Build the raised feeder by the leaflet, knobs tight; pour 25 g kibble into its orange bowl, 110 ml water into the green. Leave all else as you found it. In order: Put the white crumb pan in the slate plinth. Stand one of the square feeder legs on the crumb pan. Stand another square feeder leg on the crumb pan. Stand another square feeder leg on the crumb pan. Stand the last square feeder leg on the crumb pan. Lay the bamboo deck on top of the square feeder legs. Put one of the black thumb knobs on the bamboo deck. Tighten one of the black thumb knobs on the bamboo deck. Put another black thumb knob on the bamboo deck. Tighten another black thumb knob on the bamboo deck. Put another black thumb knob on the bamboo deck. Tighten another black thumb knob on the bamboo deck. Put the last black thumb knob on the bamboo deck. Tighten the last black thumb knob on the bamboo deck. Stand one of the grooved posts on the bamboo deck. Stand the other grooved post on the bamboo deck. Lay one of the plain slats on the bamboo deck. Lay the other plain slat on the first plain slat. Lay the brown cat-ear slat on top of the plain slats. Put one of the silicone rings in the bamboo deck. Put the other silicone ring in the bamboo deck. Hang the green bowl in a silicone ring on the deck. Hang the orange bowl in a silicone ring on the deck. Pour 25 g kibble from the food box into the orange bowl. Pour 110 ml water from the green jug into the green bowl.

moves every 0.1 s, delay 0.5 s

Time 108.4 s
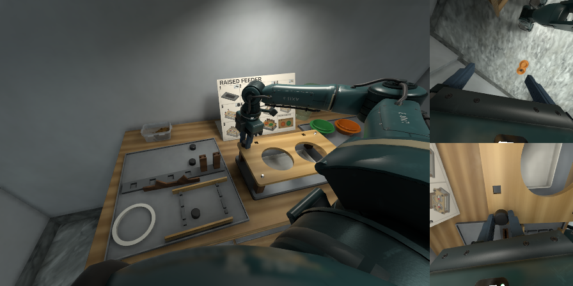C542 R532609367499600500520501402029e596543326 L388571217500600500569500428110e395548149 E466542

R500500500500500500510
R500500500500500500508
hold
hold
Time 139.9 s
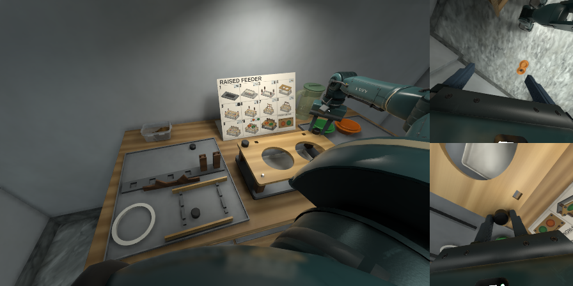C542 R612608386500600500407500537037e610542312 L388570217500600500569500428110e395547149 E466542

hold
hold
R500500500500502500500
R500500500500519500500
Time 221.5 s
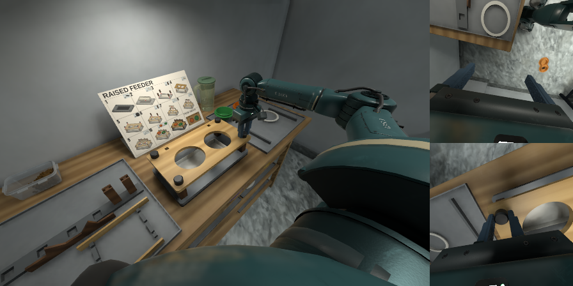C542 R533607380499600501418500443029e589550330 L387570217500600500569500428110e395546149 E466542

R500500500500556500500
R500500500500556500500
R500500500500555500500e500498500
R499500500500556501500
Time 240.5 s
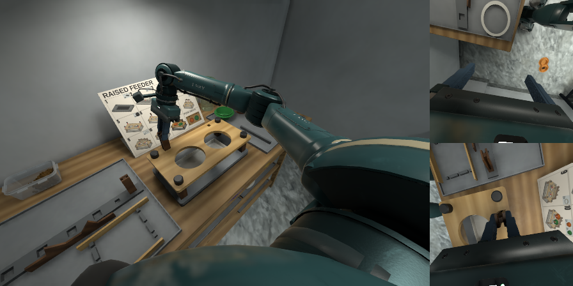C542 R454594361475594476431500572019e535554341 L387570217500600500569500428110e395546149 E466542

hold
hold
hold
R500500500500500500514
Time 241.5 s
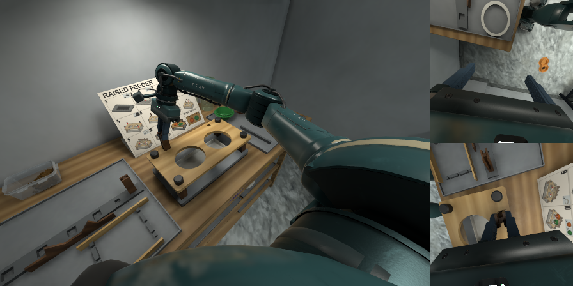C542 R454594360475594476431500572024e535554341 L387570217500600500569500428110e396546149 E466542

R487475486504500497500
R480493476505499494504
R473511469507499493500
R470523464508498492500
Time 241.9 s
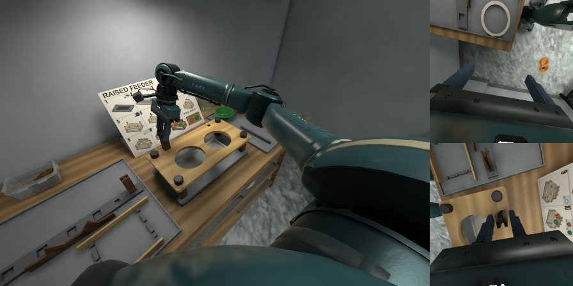C542 R454592360475594476431500572033e535552342 L387570217500600500569500428110e396546149 E466542

R469526463508498492500
R469526464508499492500
R469525465508499492500
R473522468507499493500
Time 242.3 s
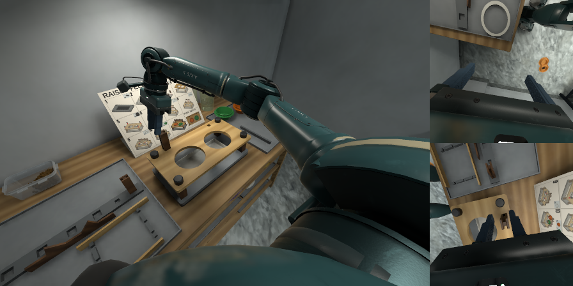C542 R448585353481596482430500572037e527548340 L387570217500600500569500428110e396546149 E466542

R479518475506499495500
R487511485504499497500
R494505493
hold
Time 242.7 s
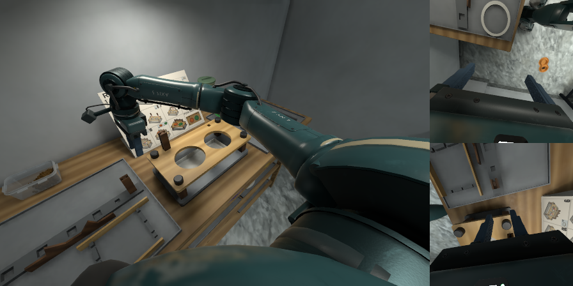C542 R435596338493600493429500570037e511550334 L387570217500600500569500428110e396546149 E466542

hold
hold
hold
R500510500
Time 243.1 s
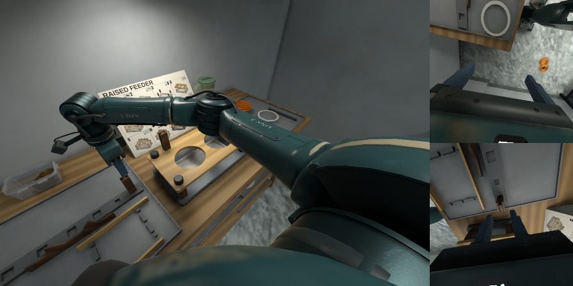C542 R427602329500600500428500569037e502551328 L387570217500600500569500428110e396546149 E466542

R500521499
R500527499
R499525499499501500500
R500522500
R500518500500500500500
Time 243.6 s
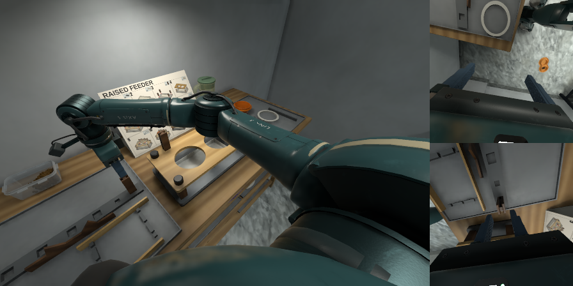C542 R427602328500600500428500569037e502551328 L387570217500600500569500428110e396546149 E466542

R500511500
hold
hold
R500499500500500500463
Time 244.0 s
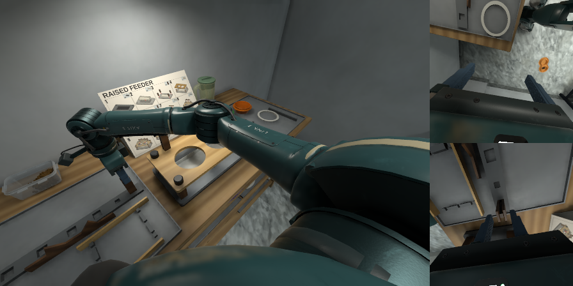C542 R427613328500600499429501570037e502557327 L387570217500600500569500428110e396546149 E466542

hold
R500500500
hold
hold
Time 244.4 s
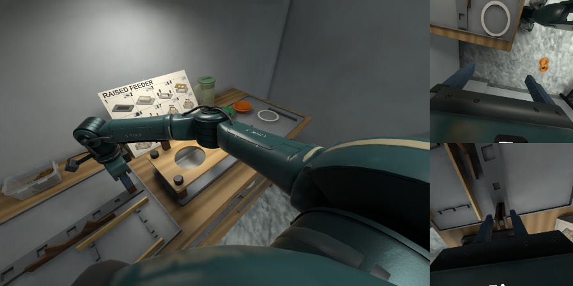C542 R427617328500600500428500570037e502558327 L387570217500600500569500428110e396546149 E466542

hold
hold
hold
hold
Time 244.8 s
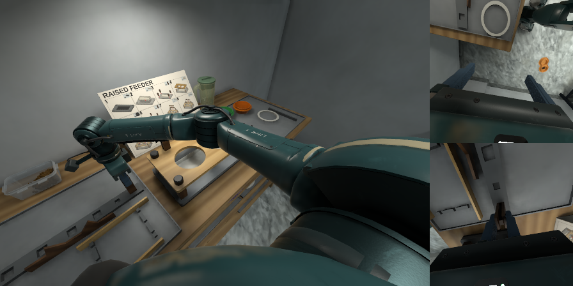C542 R427617328500600500428500570020e502558326 L387570217500600500569500428110e396546149 E466542

hold
hold
R501501500
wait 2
R500485500
R500468500
R500453500
R501448500
R505446503
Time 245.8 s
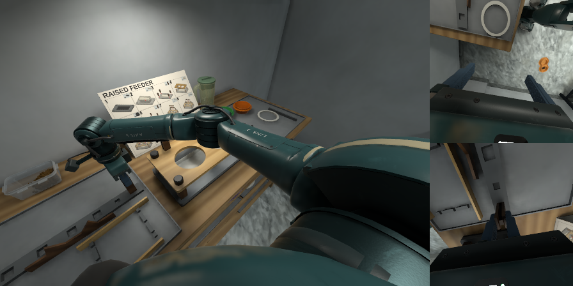C542 R427617328500600500428500570019e502558327 L387570217500600500569500428110e396546149 E466542

R513450508
R526463516
R538478524500501500500
R544491528
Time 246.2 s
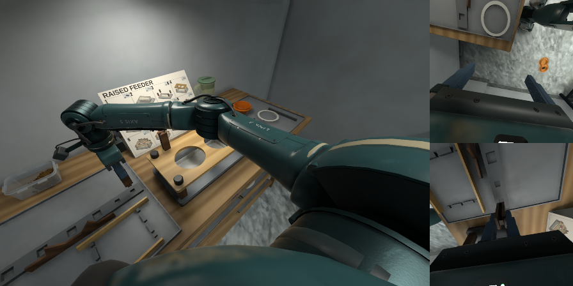C542 R427600328500600500428500570019e502549328 L387570217500600500569500428110e396546149 E466542

R545499530
R545503531499501499500
R544503533
R543503536
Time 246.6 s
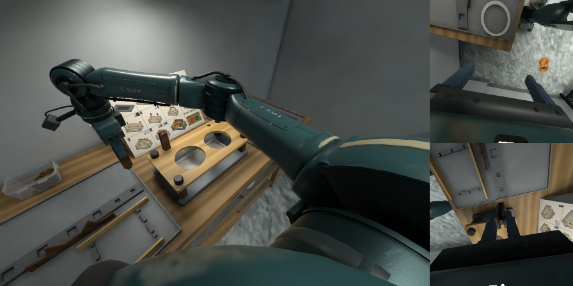C542 R437584334500600500428500570019e512542335 L387570217500600500569500428110e396546149 E466542

R542503538
R540503539
R538503541500501499500
R535502543
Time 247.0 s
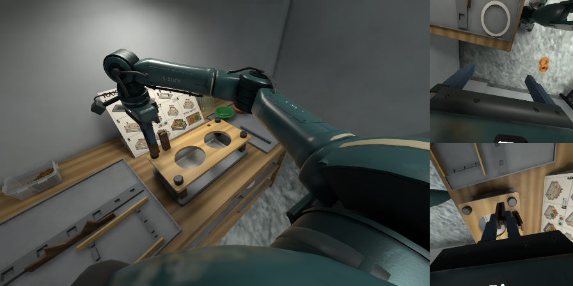C542 R456584348500600500429500571019e530543341 L387570217500600500569500428110e396546149 E466542

R533502544
R532502546501501500500
R531502547
R529502548
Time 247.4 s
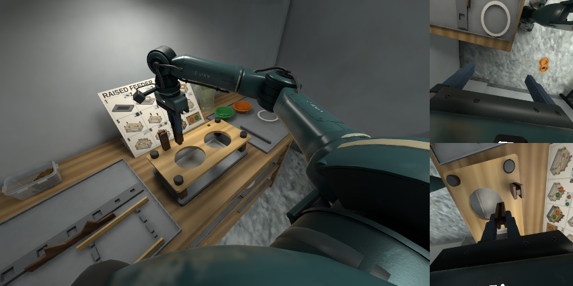C542 R474585365500600499430500571019e544544343 L387570217500600500569500428110e396546149 E466542

R526502546
R521502539
R515501528
R508500515
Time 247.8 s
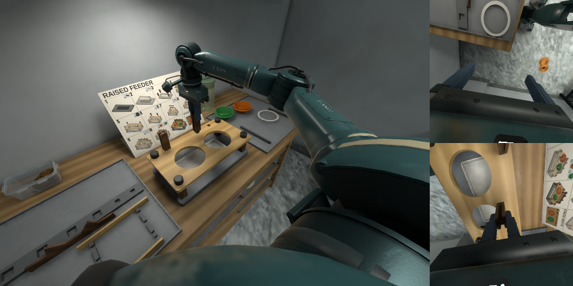C542 R487586384500600499430501572019e549543343 L387570217500600500569500428110e396546149 E466542

hold
hold
hold
hold
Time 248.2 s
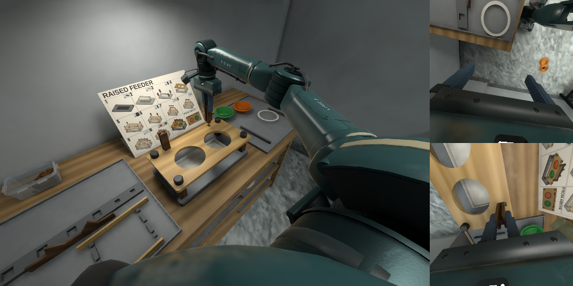C542 R497587400500600499431501572019e545541343 L387570217500600500569500428110e396546149 E466542

R499502499500501500500
R498504499
R497505499
R497505498
R497504498
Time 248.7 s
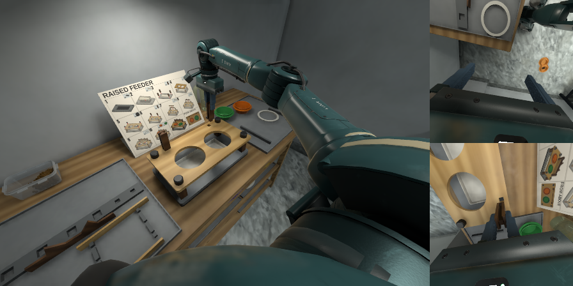C542 R497587401500600500430500572019e544541343 L387570217500600500569500428110e396546149 E466542

R497504499
R497505499
R498505498
R499505499
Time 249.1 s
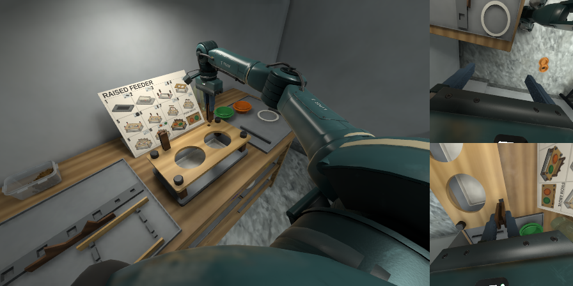C542 R496589401500600500431500572019e544542343 L387570217500600500569500428110e396546149 E466542

R500505500
R500506500
R500506500
R500505500
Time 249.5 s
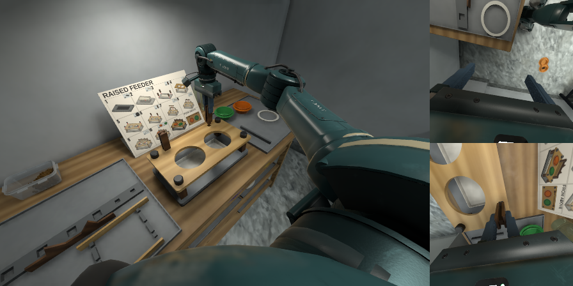C542 R495591400500600500431500572019e544543343 L387570217500600500569500428110e396546149 E466542

R500505500
R500506500
R500506500
R500505500
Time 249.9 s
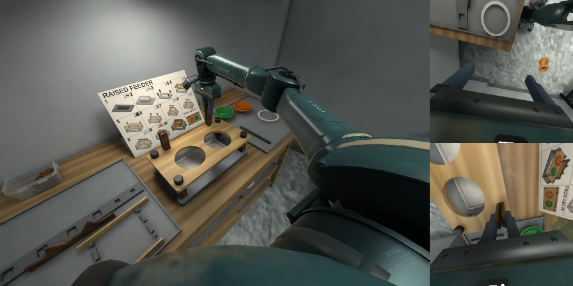C542 R495593400500600500431500572019e544544343 L387570217500600500569500428110e396546149 E466542

R500506500
R500500500
hold
hold
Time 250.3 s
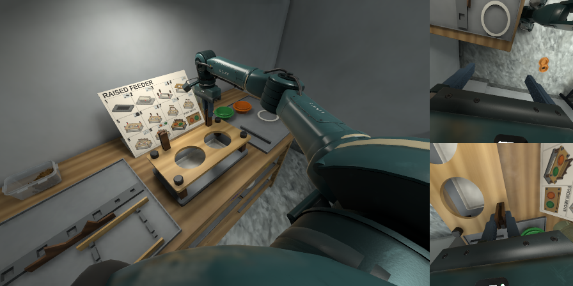C542 R495595400500600500431500572019e544545343 L387570217500600500569500428110e396546149 E466542

hold
hold
hold
R500500500500500500514
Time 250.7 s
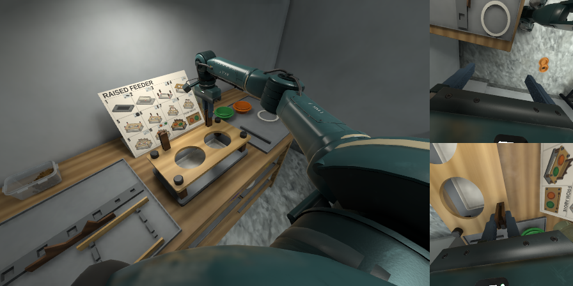C542 R495595400500600500431500572019e544545343 L387570217500600500569500428110e396546149 E466542

hold
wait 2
R500499500
R500486500
R499471499
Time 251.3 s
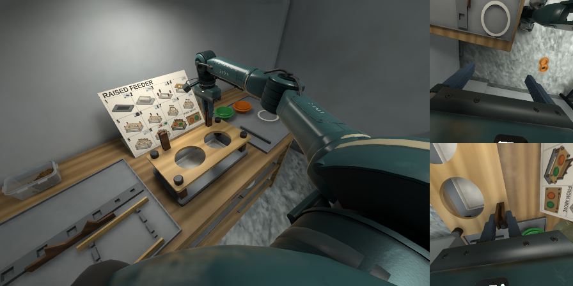C542 R495595400500600500431500572032e544545343 L387570217500600500569500428110e396546149 E466542

R492465490
R484469478499500500489
R476482467
R471496459
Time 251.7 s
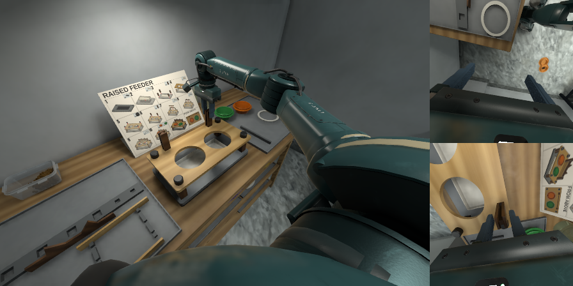C542 R495593400500600500431500572033e544544343 L387570217500600500569500428110e396546149 E466542

R468503455500499501500
R467503454
R467504454
R467504454499499500500
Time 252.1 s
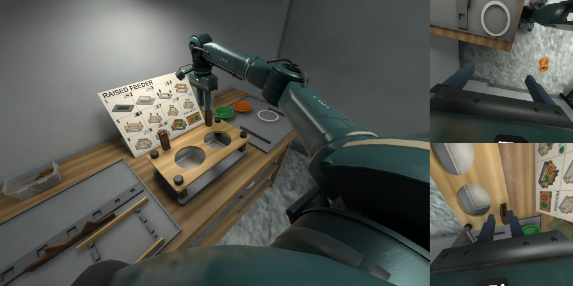C542 R489581392500600500431500572022e545540343 L387570217500600500569500428110e396546149 E466542

R467503455
R467503454
R468504454500499500500
R467504454
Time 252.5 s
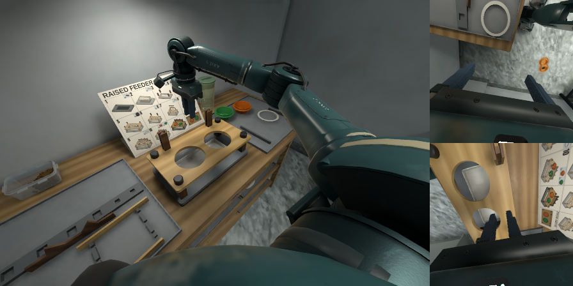C542 R476582373500600500430500572022e543542343 L387570217500600500569500428110e395546149 E466542

R467503455
R468503455
R468503455
R468503455500499501500
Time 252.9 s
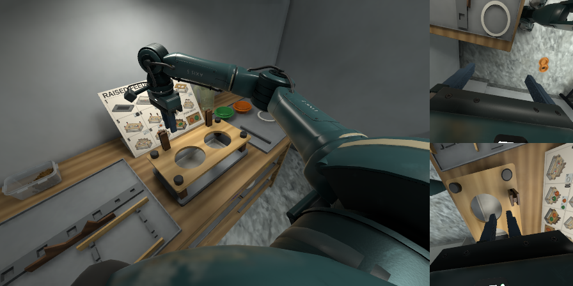C542 R462583353500600500430500571022e535543342 L387570217500600500569500428110e396546149 E466542

R468503455
R467503454500499500500
R467504456500499500500
R469508457
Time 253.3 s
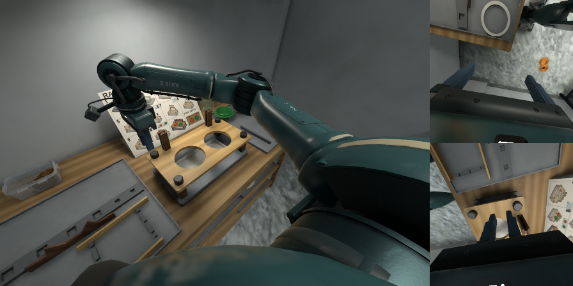C542 R448585334500600500429500571022e521544339 L387570217500600500569500428110e396546149 E466542

R473521462
R479534470
R488546483
R495551493
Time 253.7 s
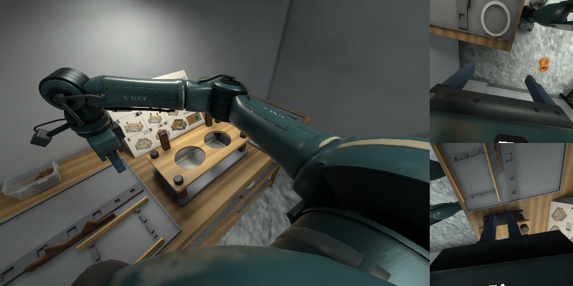C542 R434586315500600500428500570022e506544332 L387570217500600500569500428110e396546149 E466542

R499545499
R500534500500499501500
R500519500
hold
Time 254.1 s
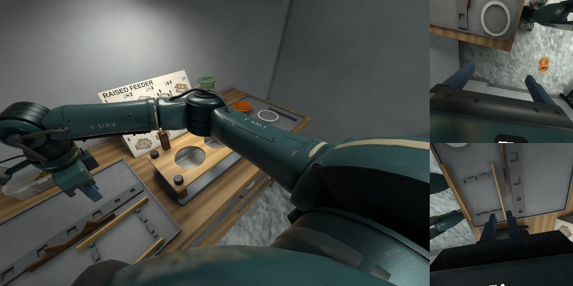C542 R425599302500600500428500570022e497550324 L387570217500600500569500428110e396546149 E466542

hold
hold
R500500500
R500502500
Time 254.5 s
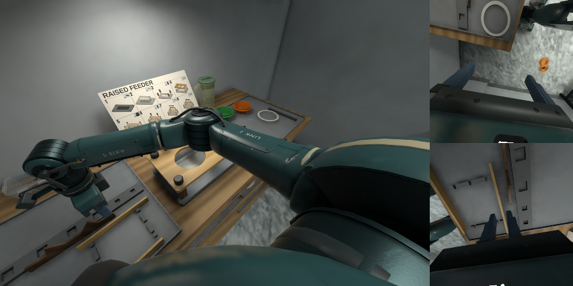C542 R424614301499600500428500569022e497557323 L387570217500600500569500428110e396546149 E466542

R501512500500500499500
R502524500
R502530499
R501530500
R501528500
R500522500
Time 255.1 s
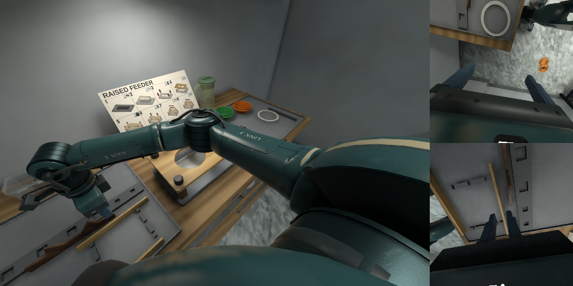C542 R424615301499600500428499569022e497558323 L387570217500600500569500428110e396546149 E466542

R500514500
hold
hold
R500499500500500500478
